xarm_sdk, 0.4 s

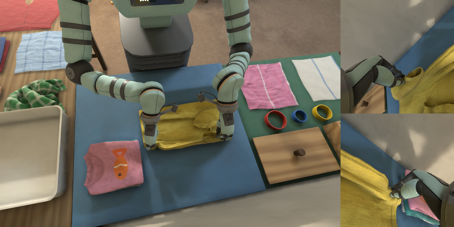R 539 -82 42, 13 0 -99, 94 -31 13, 0, tips 13 33 106, 17 43 106, 4 41 106. L 556 159 94, 13 0 -99, -99 -7 -13, 0, tips 13 -31 105, 20 -40 105, 4 -40 106. Base. Camera 681 -76 681, -37 11 -92, 16 98 6
right.set_servo_cartesian([539.5, -81.8, 41.5, 172.8, -2.3, 72.0])
right.set_gripper_position(0)
right.move_thumb(12.5, 32.6, 105.6)
right.move_index(17.3, 42.6, 105.6)
right.move_middle(3.9, 40.9, 105.7)
left.set_servo_cartesian([555.5, 158.6, 93.8, -172.5, -0.7, -86.0])
left.set_gripper_position(0)
left.move_thumb(12.8, -30.7, 105.5)
left.move_index(19.8, -40.2, 104.9)
left.move_middle(4.2, -40.5, 105.8)
base.move(0.0, 0.0, 0.0)

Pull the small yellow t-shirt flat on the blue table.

right.set_servo_cartesian([534.0, -81.9, 42.7, 171.4, -2.3, 77.6])
right.set_gripper_position(5)
right.move_thumb(15.0, 54.4, 96.9)
right.move_index(16.3, 28.7, 100.0)
right.move_middle(4.2, 34.0, 102.0)
left.set_servo_cartesian([539.7, 158.5, 96.9, -171.0, -0.5, -88.3])
left.move_thumb(14.7, -51.5, 97.9)
left.move_index(15.5, -27.2, 98.5)
left.move_middle(4.3, -33.8, 102.4)
base.move(0.2, 0.0, 0.0)
